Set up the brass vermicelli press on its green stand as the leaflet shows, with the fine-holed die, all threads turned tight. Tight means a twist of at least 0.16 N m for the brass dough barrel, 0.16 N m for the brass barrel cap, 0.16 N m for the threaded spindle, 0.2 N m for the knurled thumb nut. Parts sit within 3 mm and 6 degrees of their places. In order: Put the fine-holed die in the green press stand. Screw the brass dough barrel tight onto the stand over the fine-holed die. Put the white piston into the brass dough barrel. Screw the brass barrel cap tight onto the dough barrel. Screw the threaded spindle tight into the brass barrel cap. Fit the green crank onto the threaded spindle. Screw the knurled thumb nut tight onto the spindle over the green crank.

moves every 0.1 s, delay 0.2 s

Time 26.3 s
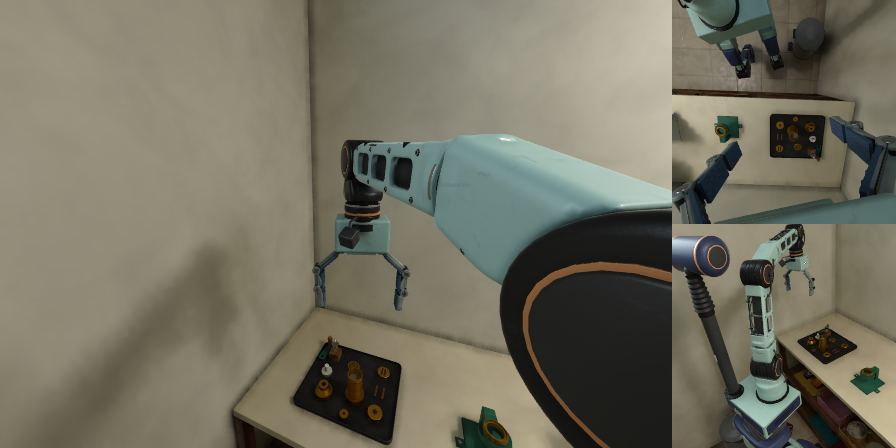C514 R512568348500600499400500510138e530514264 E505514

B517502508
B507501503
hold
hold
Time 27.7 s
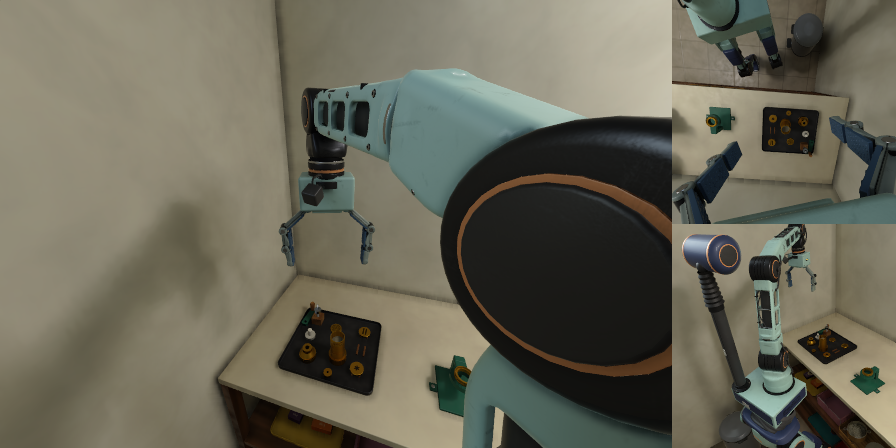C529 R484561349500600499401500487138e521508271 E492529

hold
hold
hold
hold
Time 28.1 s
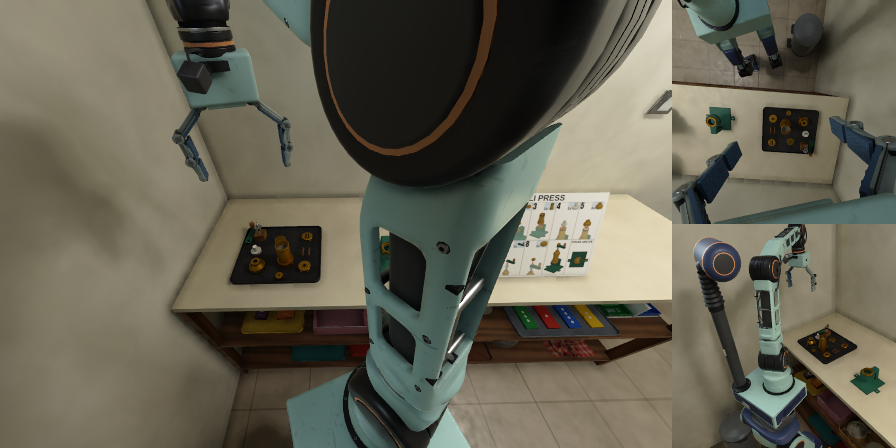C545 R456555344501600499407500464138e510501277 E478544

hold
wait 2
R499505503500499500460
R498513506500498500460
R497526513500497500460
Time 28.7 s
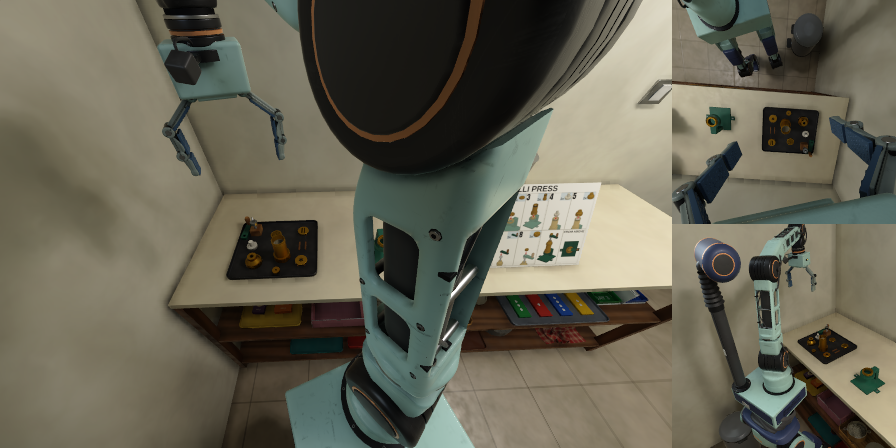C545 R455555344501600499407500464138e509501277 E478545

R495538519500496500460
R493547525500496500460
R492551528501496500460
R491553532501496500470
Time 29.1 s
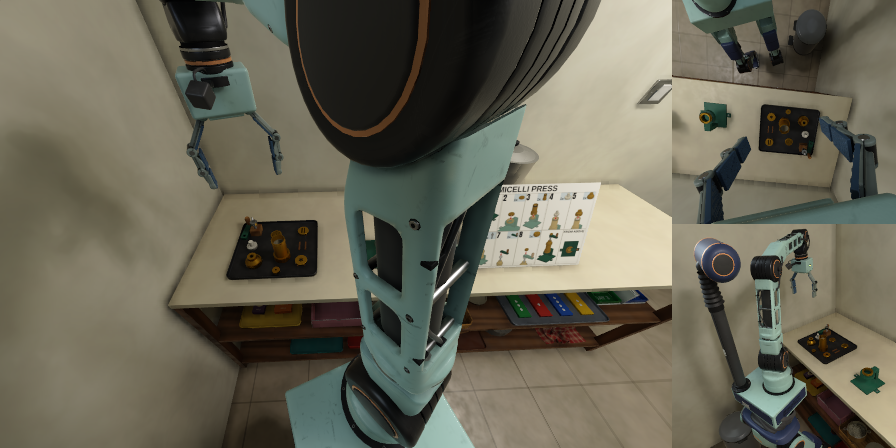C545 R453571352501600499409500458093e506503282 E478545

R491552534501495501500
R490551536501495501500
R490551537501496500500
R489549538501496500500
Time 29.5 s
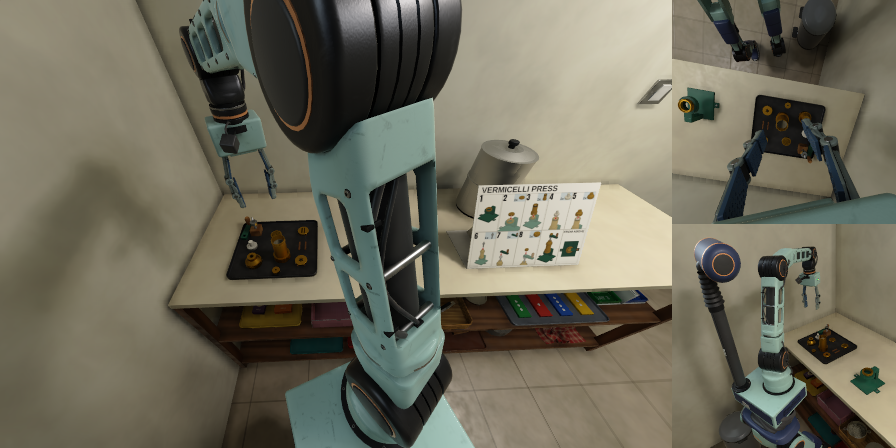C545 R450591364501600499412500453063e497508294 E478545

R489548539501496501500
R489548539501495501500
R489548539501495501500
R489549537501496501500
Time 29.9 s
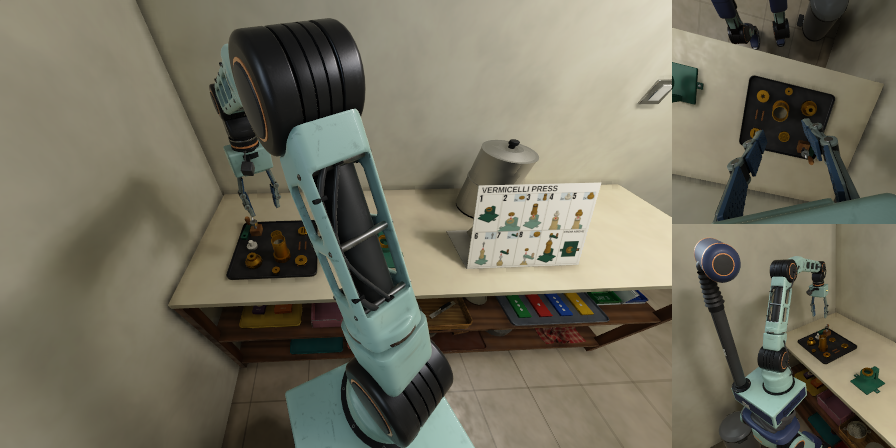C545 R446612381501600499415500448063e487519311 E478545

R490550536501496501500
R490551533501496500500
R491552530501496500500
R492549523501495501500
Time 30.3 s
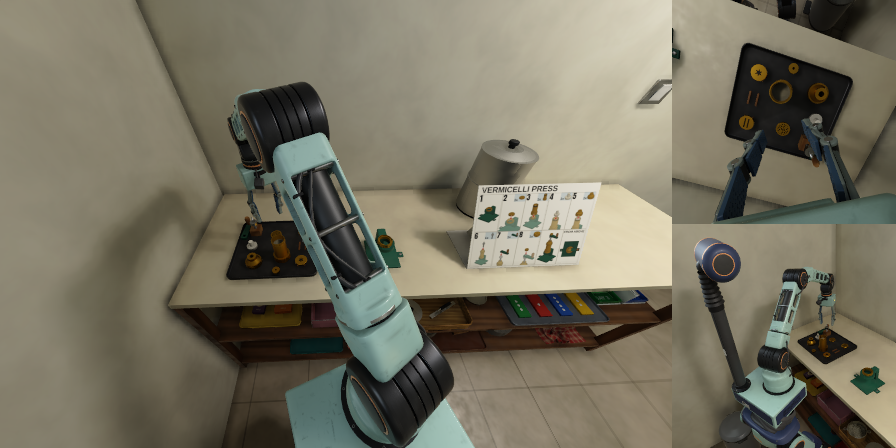C545 R442634396501600499419500442063e480535326 E478545

R494543517502496501500
R496530511502497501500
R498518505501498501500
R500507502
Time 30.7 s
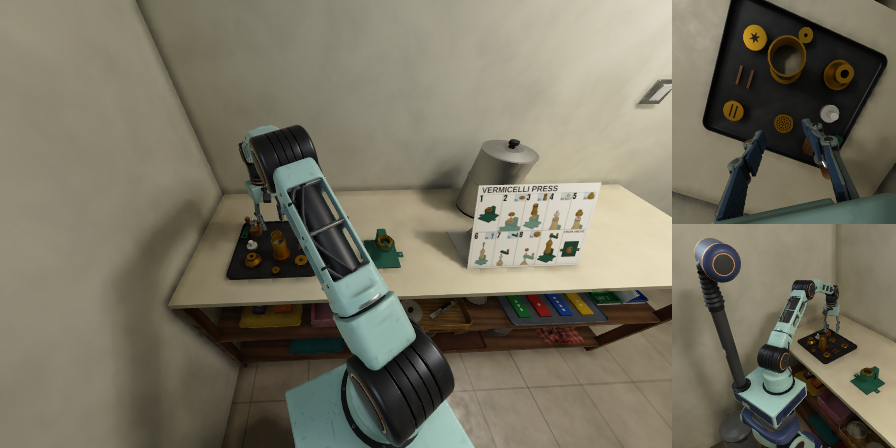C545 R440654405501600499422500437063e477549335 E478545

hold
hold
R499503500
R499507500
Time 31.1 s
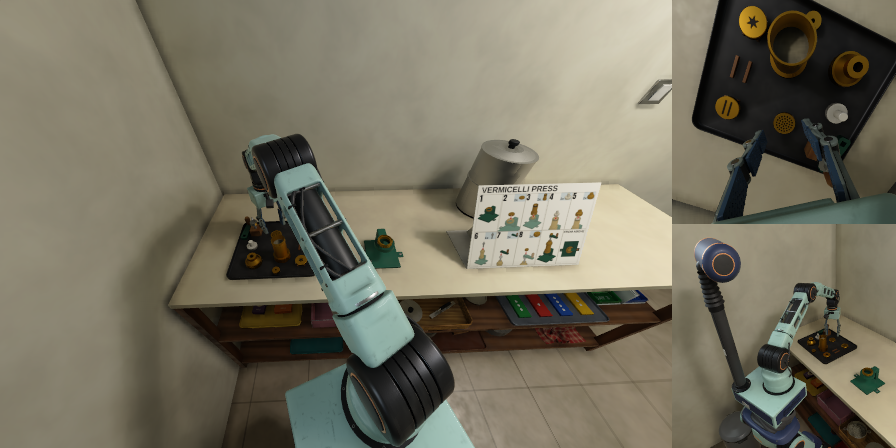C545 R440657406500600500423500436063e477550335 E478545

R499513500
R499516500
R499517500
R499515500
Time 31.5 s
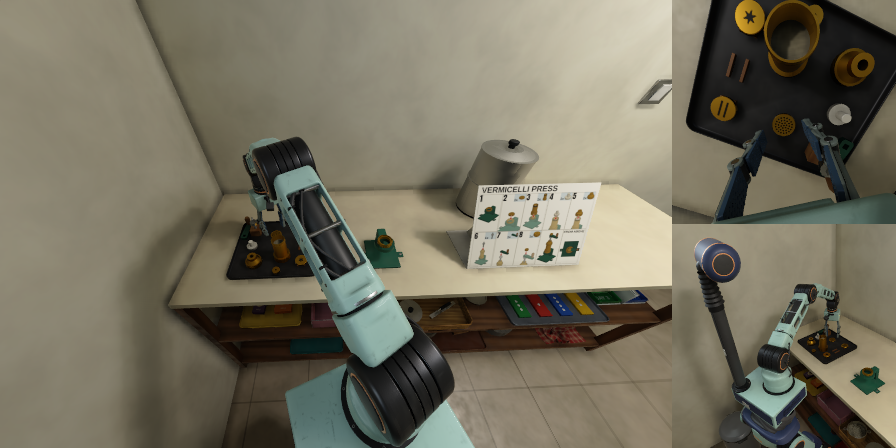C545 R439662406500600500423500436063e477553336 E478545

R500511500
R500505500
R500503500
R500503500
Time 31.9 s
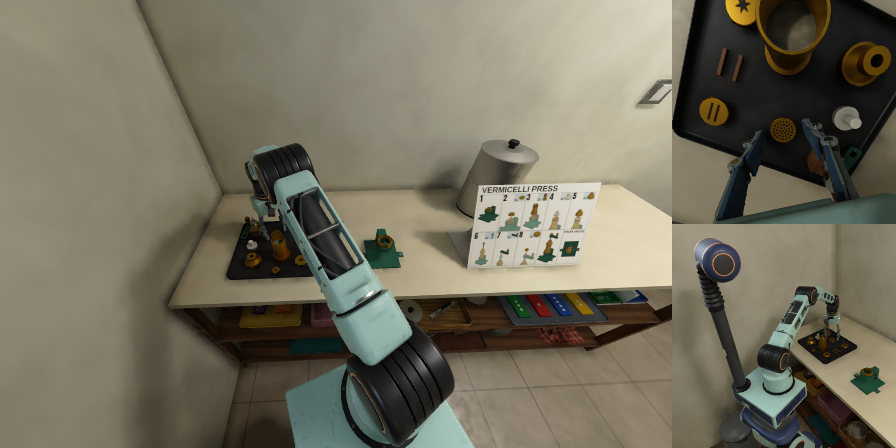C545 R439667406500600500423500436063e476556337 E478545

hold
hold
R500500500500499500468
hold
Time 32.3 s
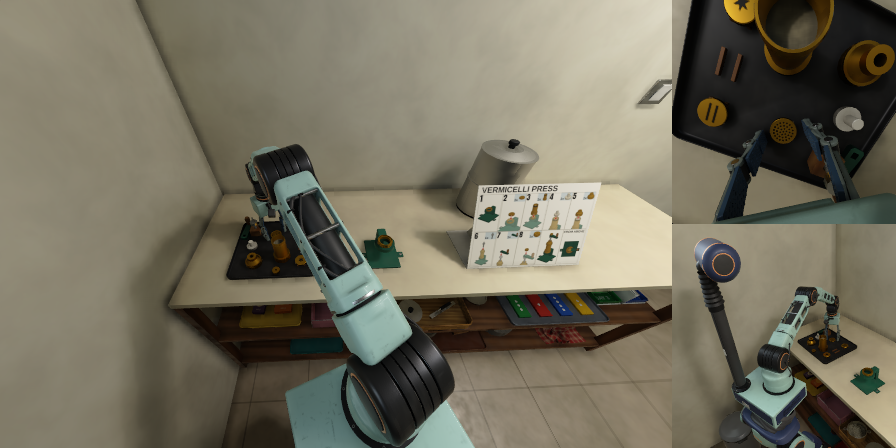C545 R439668406500600500423500436063e476556338 E478545

hold
hold
hold
hold
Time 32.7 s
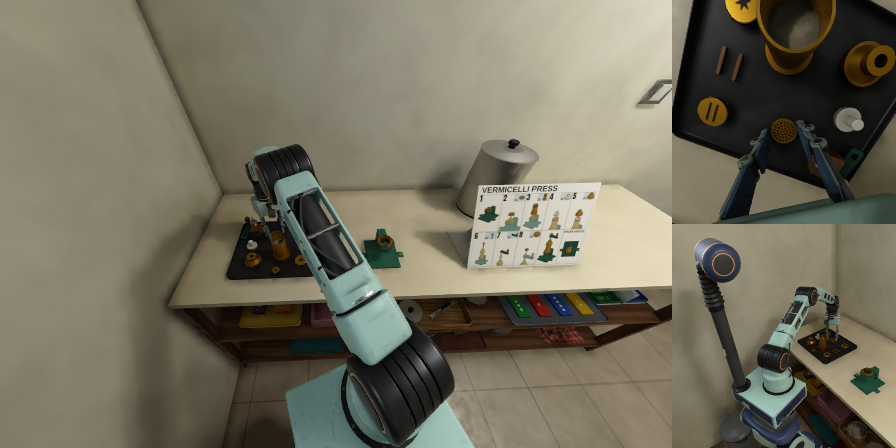C545 R439668406500600500423500436044e476556338 E478545

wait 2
R500494500
R502487499500498500500
R508474498500495500500
R517464497500492500500
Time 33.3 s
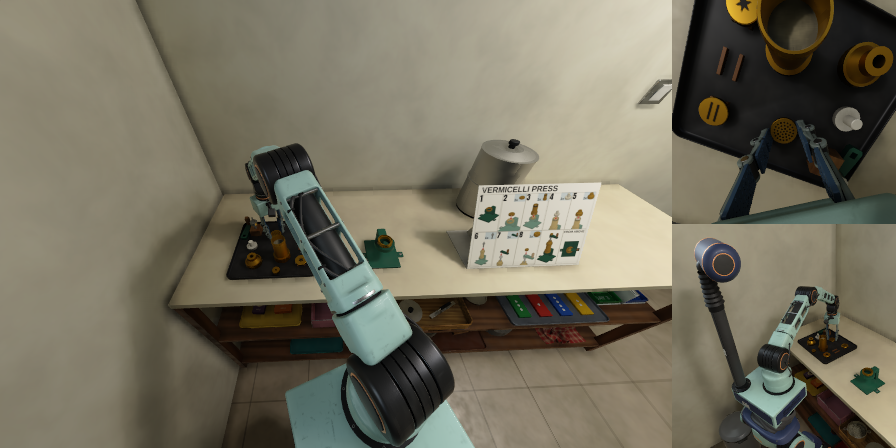C545 R439665406500600500424500435044e477554337 E478545

R530458495500490500500
R541459492500489499500
R549464489500489499500
R553472488499488499500
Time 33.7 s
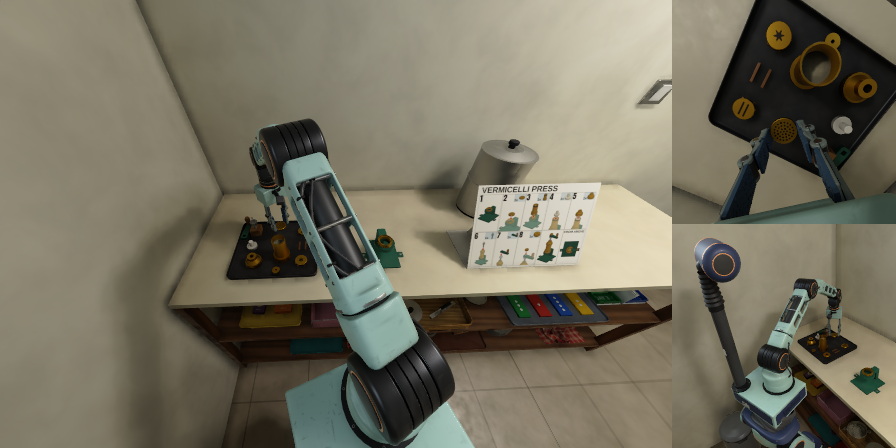C545 R451649404500600501434500425044e485539332 E478545

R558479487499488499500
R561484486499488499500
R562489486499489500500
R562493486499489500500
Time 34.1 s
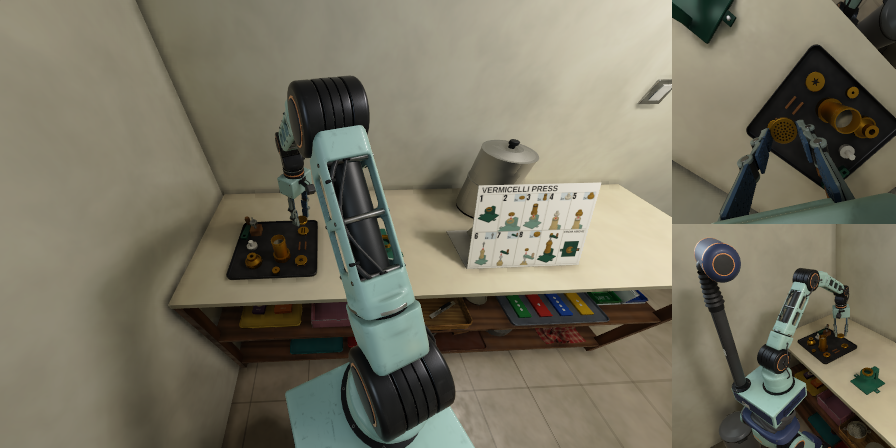C545 R478638397500600501451501413044e500524325 E478545

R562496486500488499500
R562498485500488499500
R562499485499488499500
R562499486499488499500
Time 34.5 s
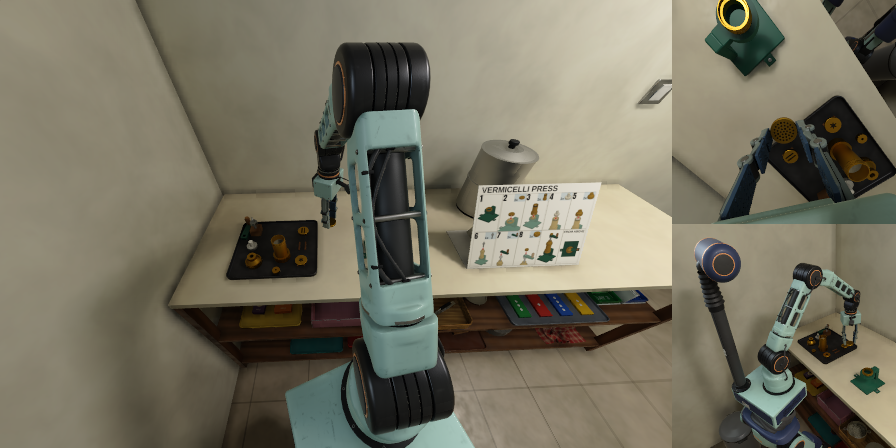C545 R502637391499600501464500407044e514517318 E478545

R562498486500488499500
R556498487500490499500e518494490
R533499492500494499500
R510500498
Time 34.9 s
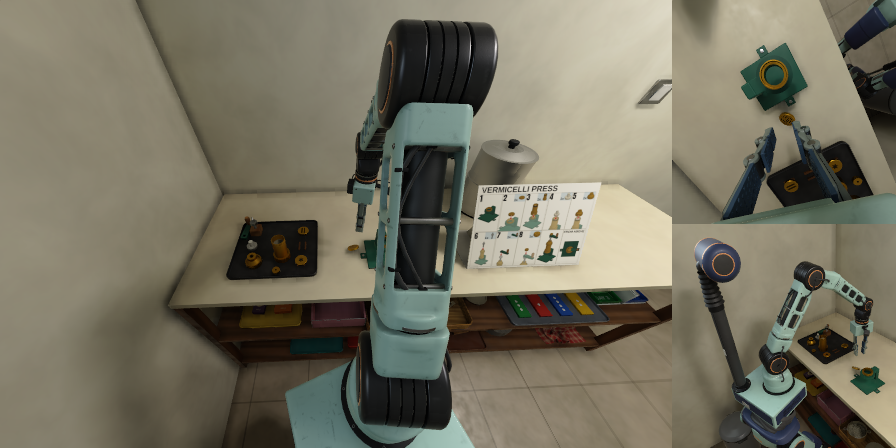C545 R528636385499600501481500402031e524513313 E478545

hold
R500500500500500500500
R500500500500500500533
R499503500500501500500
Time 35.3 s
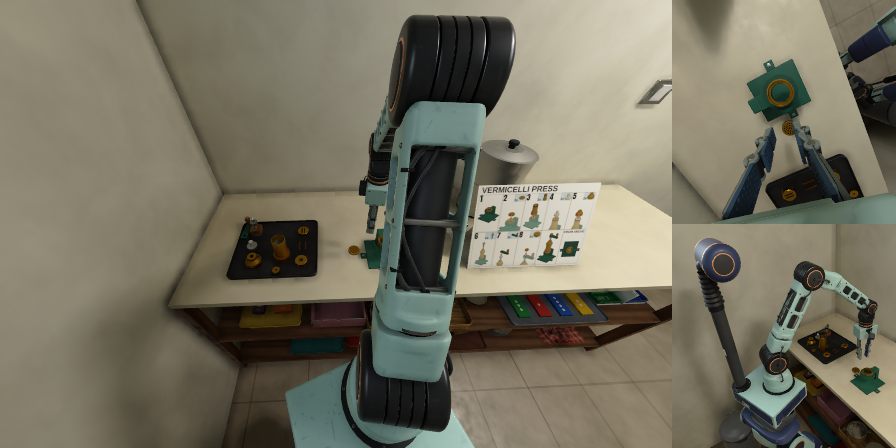C545 R530636384500600501483501402031e525513312 E478545

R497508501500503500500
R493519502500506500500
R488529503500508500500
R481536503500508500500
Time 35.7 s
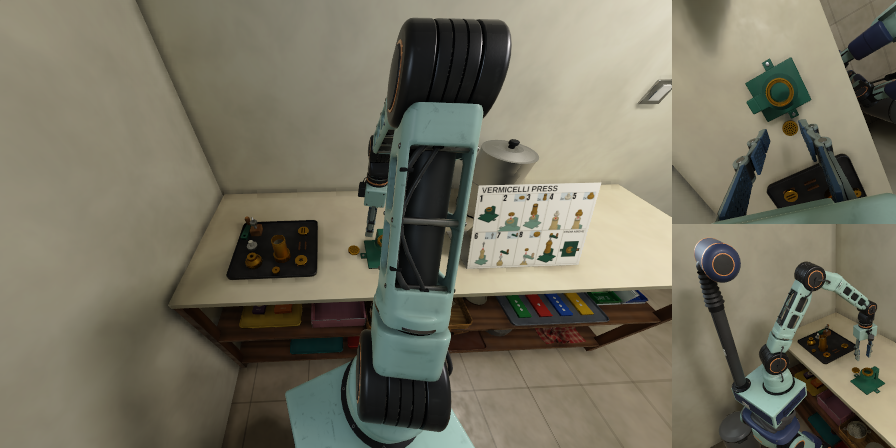C545 R529640384500600501478501402064e524514315 E478545

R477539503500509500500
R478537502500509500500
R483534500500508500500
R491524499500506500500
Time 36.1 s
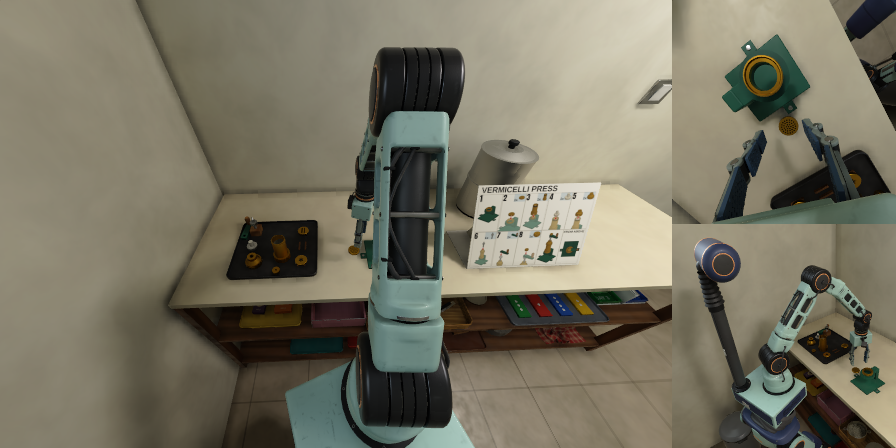C545 R520656385500600500466500406064e520522325 E478545

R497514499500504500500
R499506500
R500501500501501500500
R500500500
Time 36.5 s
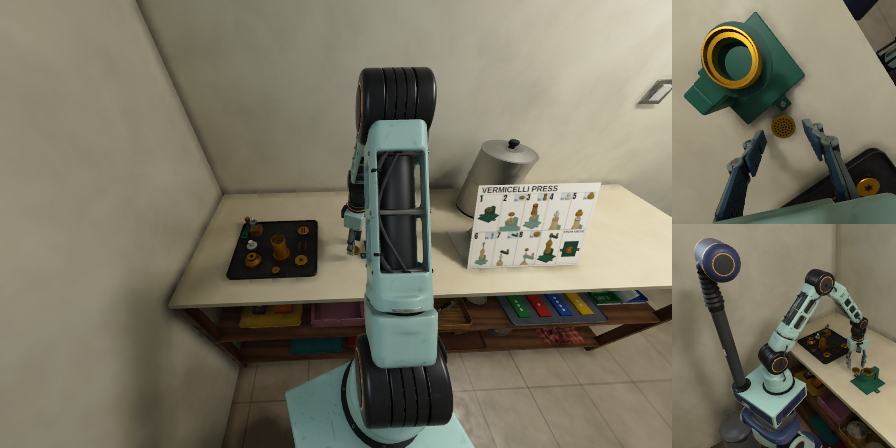C545 R518664385500600500459500409064e518525329 E478545

hold
hold
R500501500
R500504501
R500507501
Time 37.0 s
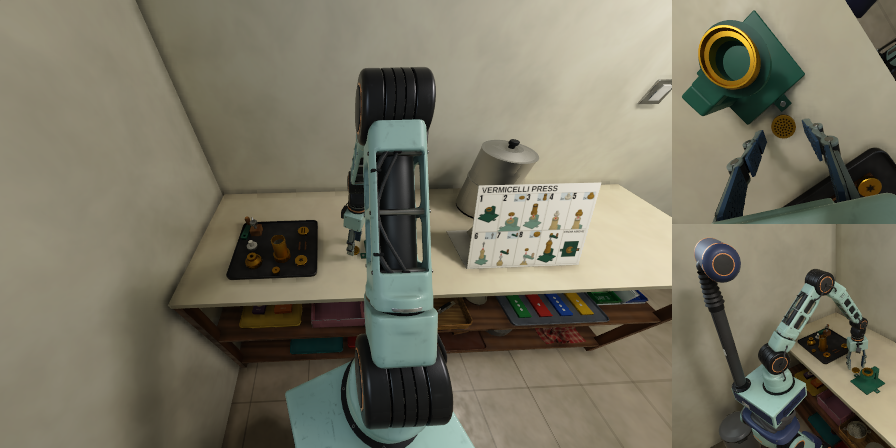C545 R518664385500600500459500409064e518525329 E478545

R501509501
R501508500
R500506500
R499504500
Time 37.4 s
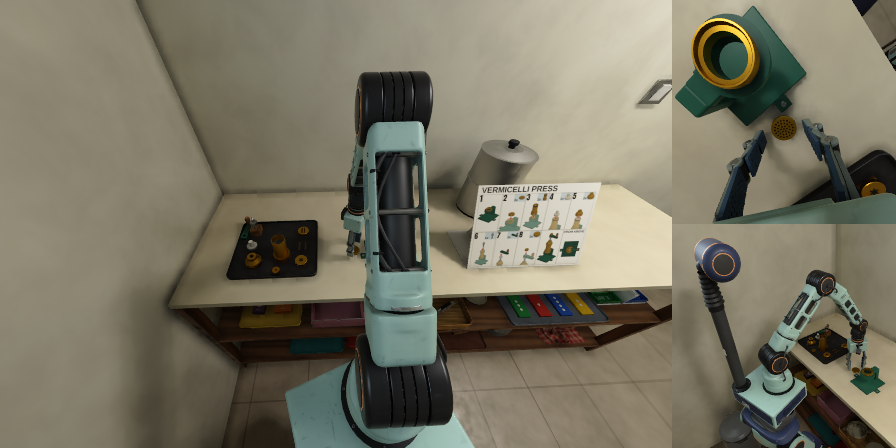C545 R518667385500600500459500409064e518527331 E478545

R500503500
hold
hold
R500500500500500500467
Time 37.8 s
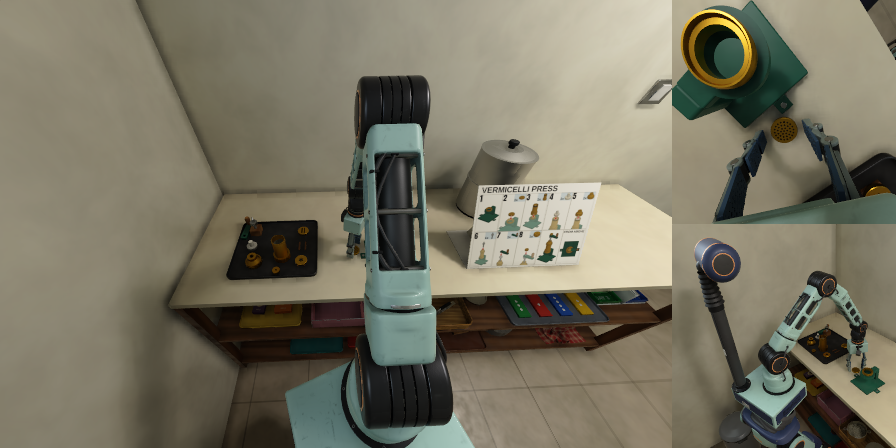C545 R518668385500600500459500409064e518528331 E478545

hold
hold
hold
hold
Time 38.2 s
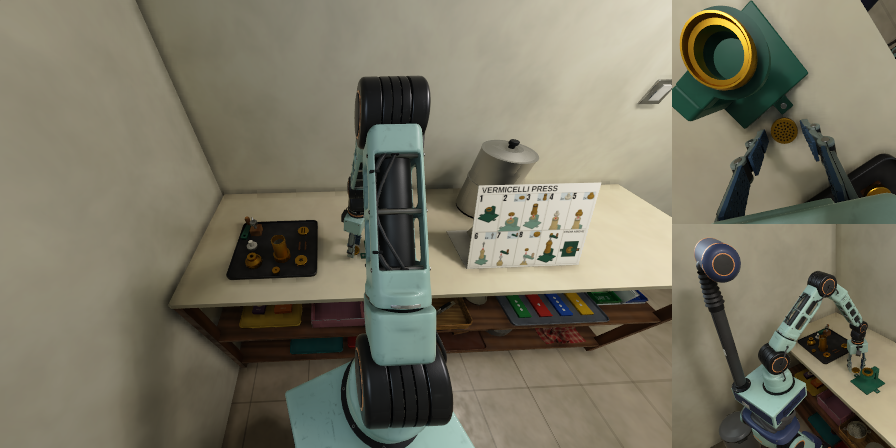C545 R518668385500600500459500409044e518528331 E478545

hold
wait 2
R500495500
R500488500499498500500
R503475499499494500500
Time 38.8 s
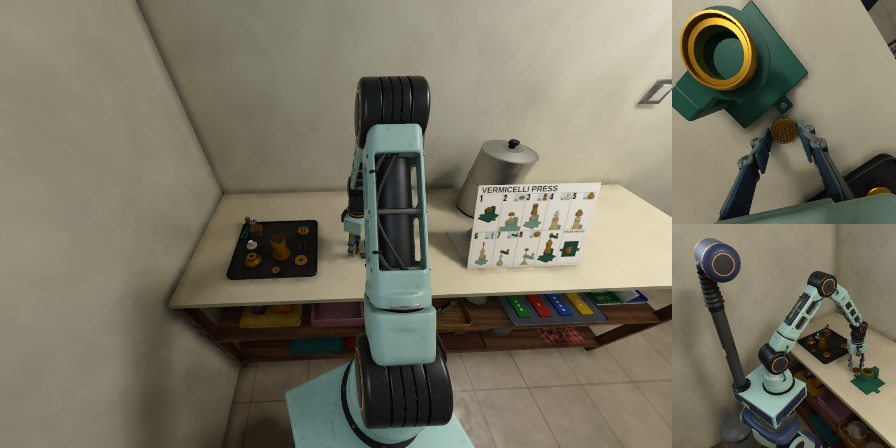C545 R518668385500600500459500409044e518528331 E478545

R507462499500491500500
R513452498500488500500
R520447497500486500500
R529451495500486500500
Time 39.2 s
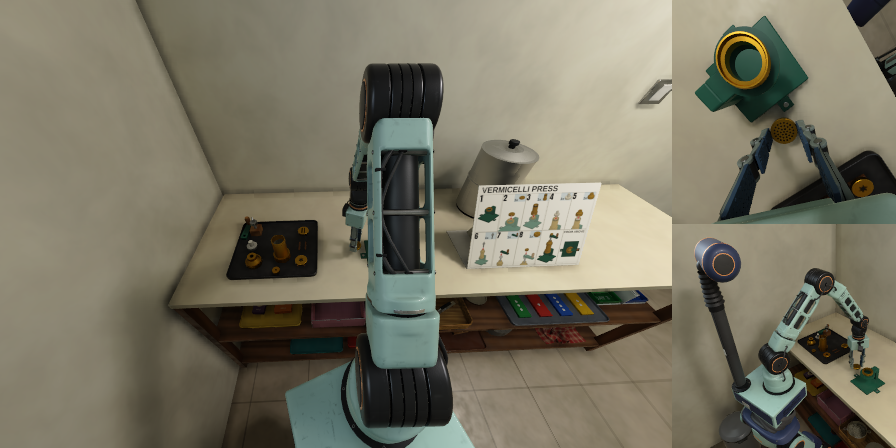C545 R520656385500600500468500405044e521520322 E478545

R536459493499486500500
R539476493499486500500
R536492495499487500500
R525502496500489500500
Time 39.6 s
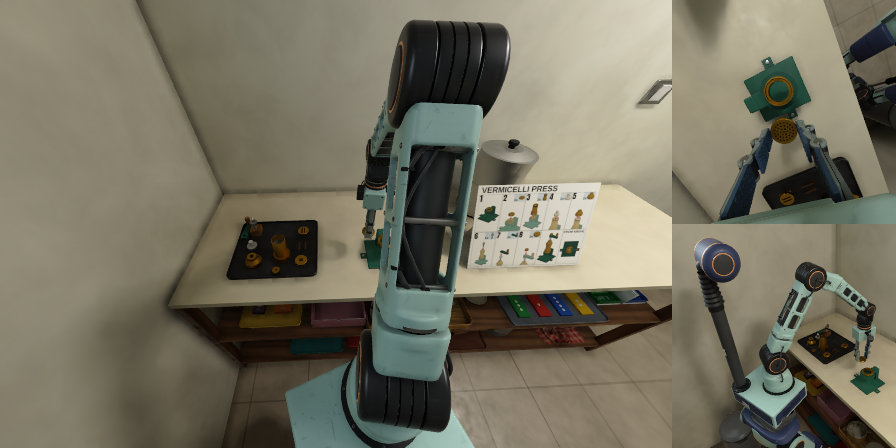C545 R533636383500600500489500401044e528513312 E478545

R514505498500493499500
R505504499500497499500
hold
hold
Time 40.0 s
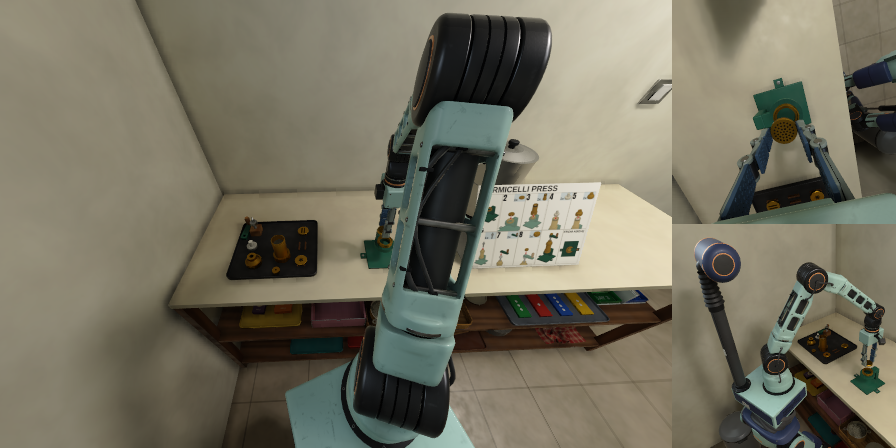C545 R543637381500600500503500400044e531513312 E478545

R501503498
R503507497
R504511497501500500500
R504513497
